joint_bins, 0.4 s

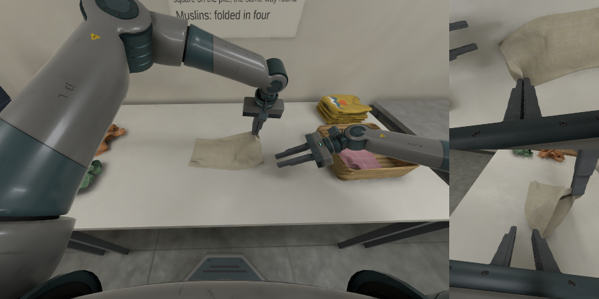R joints 80 70 -102 111 -39 43 -83, 508 -224 77, 3 85 -53, 100 -4 0, 32. L joints 110 -3 -112 87 97 -68 -97, 612 -130 140, 24 0 -97, 9 100 2, 2. Torso joints 652. Base. Head 0 49. Camera 134 -3 574, 66 0 -75, 0 -100 0

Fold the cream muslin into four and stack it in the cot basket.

122 109 138 92 143 162 103 63 141 125 119 155 93 137 169 0 128 128 128 128 128 128
